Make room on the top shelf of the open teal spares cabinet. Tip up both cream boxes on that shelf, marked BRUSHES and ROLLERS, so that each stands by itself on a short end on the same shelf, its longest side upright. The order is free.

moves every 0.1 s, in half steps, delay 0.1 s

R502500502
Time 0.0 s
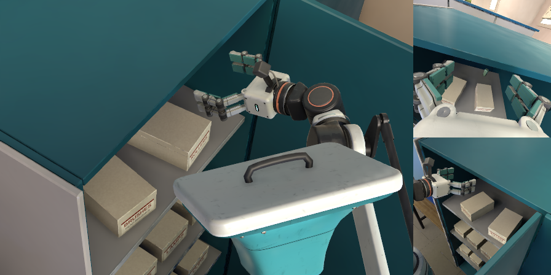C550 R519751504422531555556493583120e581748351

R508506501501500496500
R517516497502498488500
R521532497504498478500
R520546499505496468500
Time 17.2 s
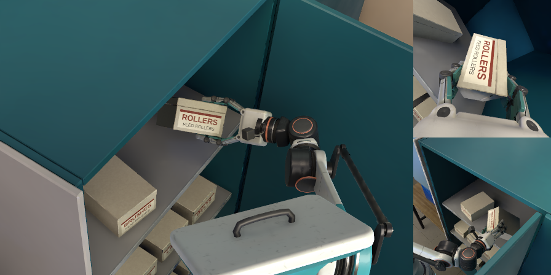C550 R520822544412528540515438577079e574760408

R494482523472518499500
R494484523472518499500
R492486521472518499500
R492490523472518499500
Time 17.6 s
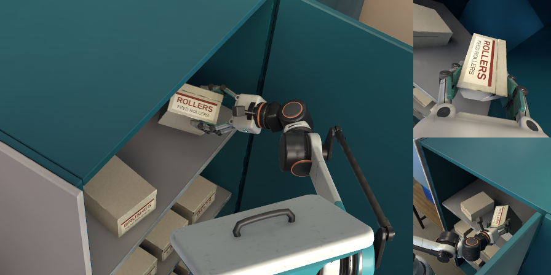C550 R518819549419540543525457587079e574760407

R492492523472518499500
R492494521472516499500
R494496521472518499500
R494498521472518499500
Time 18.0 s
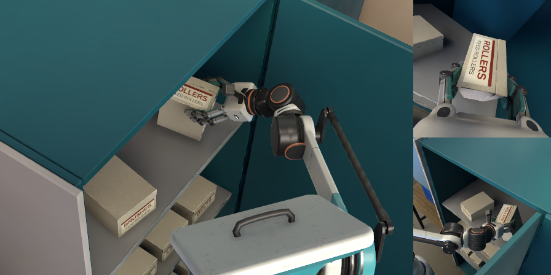C550 R515819554426551543536477590079e575760411

R492500521472518499500
R492502521474518500500
R495502515480514499500
R499500508486508500500
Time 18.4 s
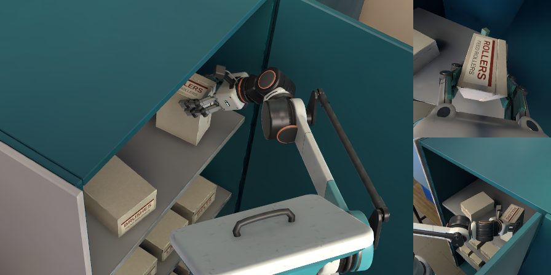C550 R513820559432561541548496587079e574759416

R502496502494504501500
hold
R504496499
hold
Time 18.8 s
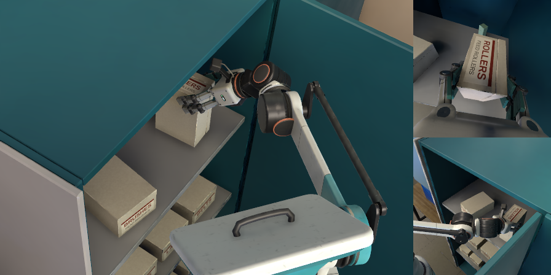C550 R512820560434564540551499586079e574759417

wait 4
R506496499
hold
hold
hold
R502506498498500502500
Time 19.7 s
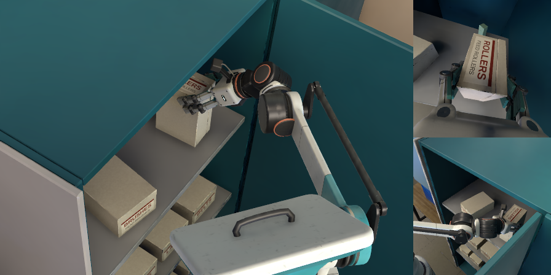C550 R513820560434563540551499586079e574759417

R502514498
R504514501
R504510501
R504506499
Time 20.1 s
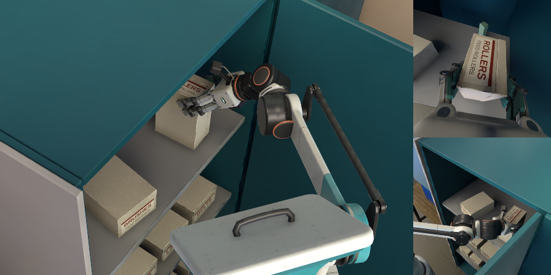C550 R513823560433564539551501586079e574759419

hold
R504502499
R504502499498500500500
hold
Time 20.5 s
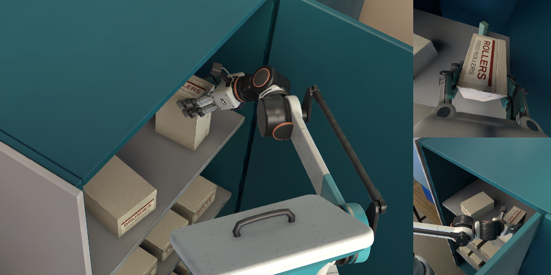C550 R512823560433564539551500586079e574759419

hold
R504496499500500500500
hold
hold
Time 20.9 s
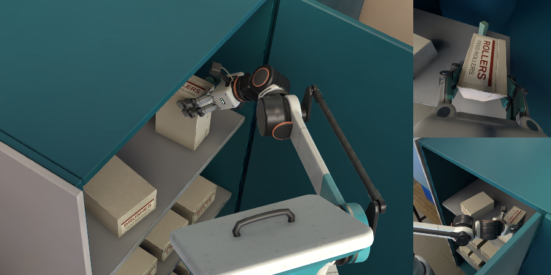C550 R512823560434564539551500586079e574759419

hold
R504498499500500502540
hold
hold
hold
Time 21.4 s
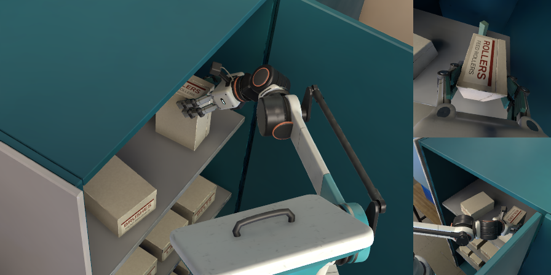C550 R513823560433564539551501586113e574759419

hold
hold
hold
hold
R504492499504494499500
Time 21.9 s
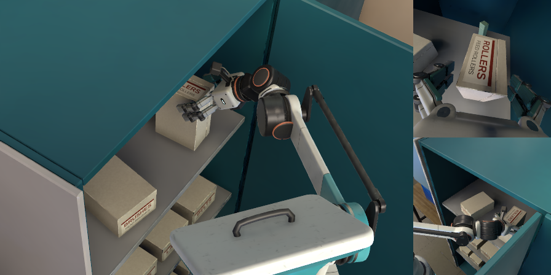C550 R512823560433564539551501586119e574759419

R502486500511488496500
R500478502517482495500
R498470500521476493500
R496466497523474494500
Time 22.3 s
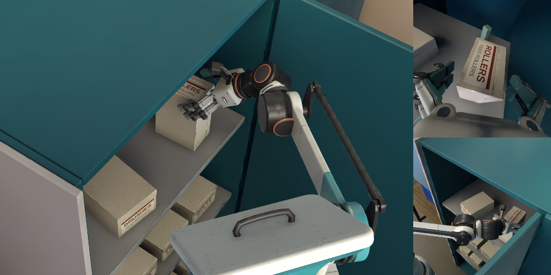C550 R512819560431562537538488592119e573759419

R494468497523474494500
R495474493523474494500
R491478490523474496500
R490484486523472496500
